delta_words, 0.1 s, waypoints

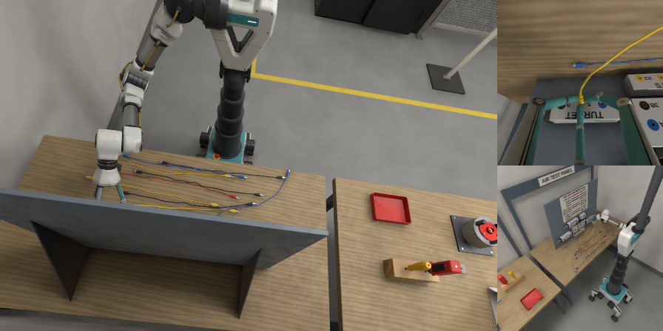R -381 1041 269, -12 72 -68, 79 -35 -50, 12, tips 0 -10 201, 9 8 197, -13 8 199. Base. Camera 1964, 12 89 44, 99 -13 0

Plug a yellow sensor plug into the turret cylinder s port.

R left 1 up 1 near 6 tipaway 0 close 12t500509496i493489496m500500500 B500500500
